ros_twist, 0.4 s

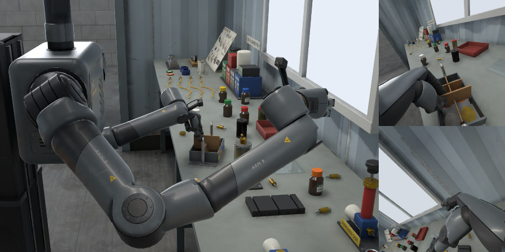R 615 -65 403, -8 97 -22, 100 7 -7, 96, tips 17 -13 122, 29 106 123, 6 107 125, -18 107 121. L 420 521 86, 36 -3 -93, -17 -99 -3, 0, tips 16 -37 123, 24 -51 125, 6 -53 124, -14 -42 56. Base. Camera 305 -1102 692, 4 94 -33, 100 -5 0

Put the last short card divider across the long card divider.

right_twist: {linear: {x: 0.000, y: 0.000, z: 0.000}, angular: {x: 0.00, y: 0.00, z: 0.00}}
right_gripper: {position: 0.096}
right_thumb: {thumb_x: 0.000, thumb_y: 0.000, thumb_z: 0.000}
right_index: {index_x: 0.000, index_y: 0.000, index_z: 0.000}
right_middle: {middle_x: 0.000, middle_y: 0.000, middle_z: 0.000}
right_ring: {ring_x: 0.000, ring_y: 0.000, ring_z: 0.000}
left_twist: {linear: {x: -0.002, y: 0.000, z: -0.025}, angular: {x: 0.00, y: 0.00, z: 0.00}}
left_gripper: {position: 0.000}
left_thumb: {thumb_x: 0.004, thumb_y: -0.002, thumb_z: -0.001}
left_index: {index_x: 0.000, index_y: 0.000, index_z: 0.000}
left_middle: {middle_x: 0.000, middle_y: 0.000, middle_z: 0.000}
left_ring: {ring_x: 0.000, ring_y: 0.000, ring_z: 0.000}
cmd_vel: {linear: {x: 0.000, y: 0.000}, angular: {z: 0.000}}
